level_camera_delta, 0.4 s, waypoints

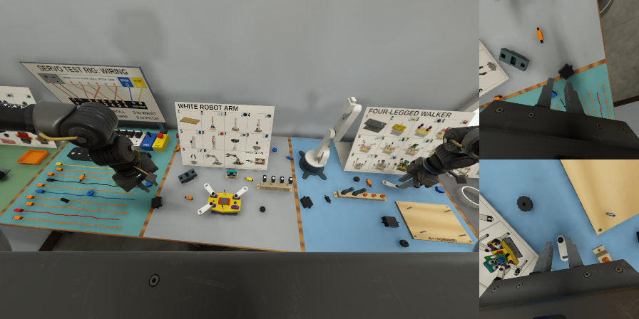R 720 636 319, 0 100 0, -43 0 -90, 26. L -325 532 255, 0 100 0, -65 0 -76, 23. Base. Head 0 55. Camera 1478, 0 82 57, 100 0 0

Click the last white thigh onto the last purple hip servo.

R497529499 L500500500
